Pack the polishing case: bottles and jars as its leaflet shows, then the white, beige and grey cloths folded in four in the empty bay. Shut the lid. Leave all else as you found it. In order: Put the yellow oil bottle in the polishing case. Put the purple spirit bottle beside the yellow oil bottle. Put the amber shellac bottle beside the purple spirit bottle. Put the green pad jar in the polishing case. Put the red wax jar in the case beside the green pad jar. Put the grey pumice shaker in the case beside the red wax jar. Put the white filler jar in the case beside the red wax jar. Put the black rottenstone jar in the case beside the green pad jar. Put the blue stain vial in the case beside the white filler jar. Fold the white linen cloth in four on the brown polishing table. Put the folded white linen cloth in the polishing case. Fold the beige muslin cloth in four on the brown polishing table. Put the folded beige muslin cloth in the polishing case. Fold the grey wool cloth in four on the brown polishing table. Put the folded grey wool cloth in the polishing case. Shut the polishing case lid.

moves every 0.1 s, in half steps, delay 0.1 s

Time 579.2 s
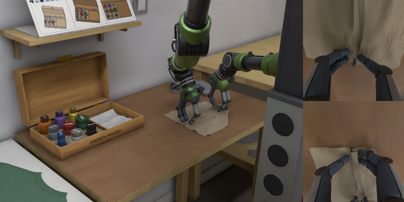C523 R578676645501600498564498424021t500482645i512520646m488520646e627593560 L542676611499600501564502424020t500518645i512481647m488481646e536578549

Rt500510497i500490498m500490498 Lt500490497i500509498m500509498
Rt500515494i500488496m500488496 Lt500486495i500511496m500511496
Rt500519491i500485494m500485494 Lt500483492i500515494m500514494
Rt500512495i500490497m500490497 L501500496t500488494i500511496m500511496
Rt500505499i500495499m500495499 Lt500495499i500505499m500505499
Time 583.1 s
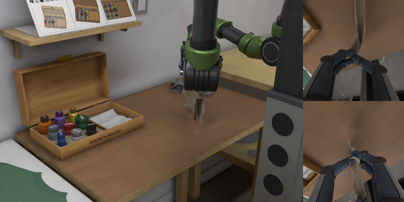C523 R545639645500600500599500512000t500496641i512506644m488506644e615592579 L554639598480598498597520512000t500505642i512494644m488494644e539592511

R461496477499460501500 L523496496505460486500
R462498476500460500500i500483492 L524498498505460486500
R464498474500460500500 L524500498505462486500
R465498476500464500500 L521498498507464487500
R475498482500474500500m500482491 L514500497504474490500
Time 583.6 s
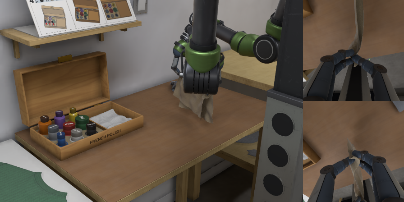C523 R537638641500600500592500540000t500496641i512505644m488506644e610591583 L559638598491600496591510540000t500505642i512493644m488495644e539593507

hold
hold
hold
hold
hold
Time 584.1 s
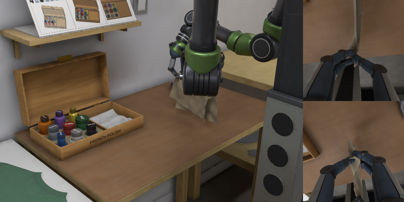C523 R533638639500600500586500551000t500496641i512505644m488506644e607591585 L560639597496600497586505550000t500505642i512493644m488495644e539593505

hold
hold
hold
R510502507500498500500 L514502508500498500500
R519506515500496500500 L526506519500496500500
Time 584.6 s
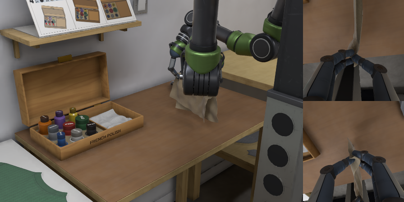C523 R534638639500600500586500550000t500496641i512505644m488506644e607591585 L560639597496600497586505550000t500505642i512493644m488495644e539593505

R530508523500494500500 L541510530501494499500
R533512526500492500500 L545512534501492499500
R533518526500492500500 L545518534501492499500
R526526522500492500500 L536524529503492497500
R510534507 L517536511503494497500
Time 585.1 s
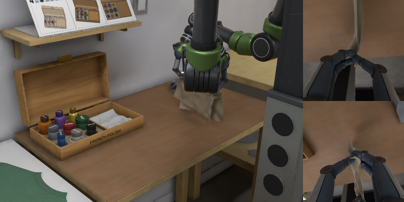C523 R539641643500600500584500554000t500496641i512505644m488506644e608591586 L568641603496600497584505554000t500505642i512493644m488495644e540592511

R490542490 L494542492504496496500
R475546477 L478548477504498496500
R469546471 L469548471504500496500
R466546468501500499500 L466548468504500496500
R466546468503500497500 L466546468504500496500
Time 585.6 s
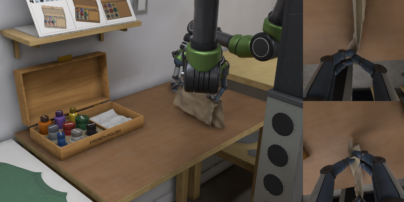C523 R538650642500600500583500556000t500496641i512505644m488506644e608590586 L567650603499600499583501556000t500505642i512493644m488495644e540593508

R465546470504500496500 L465546467504500496500
R465546470 L466546468503500494500
R466546468504500496500 L466546468503500494500
R466546468 L466546468503500494500
R468546470503500497500 L466548468503500497500
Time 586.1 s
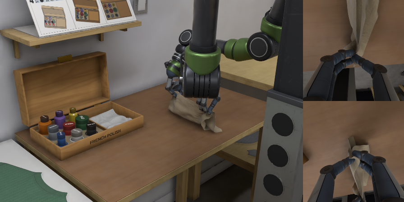C523 R530660636503600501583497556000t500496641i512505644m488506644e605590586 L560659597503600502583497556000t500505642i512493644m488495644e538593501

R468546473 L468548470
R471546473 L469550471
R471546473 L471548473
R474542475 L475542477
R478534479 L481534479
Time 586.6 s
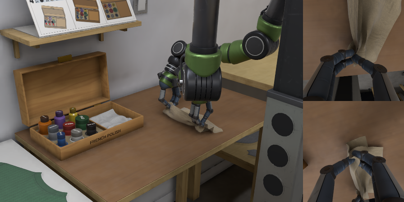C523 R524670630505600503583495556000t500496641i512505644m488506644e600589587 L553670591504600503583495556000t500505642i512493644m488495644e538593496

R487520488 L488522486
hold
hold
hold
hold
Rt500518490i500485493m500484492
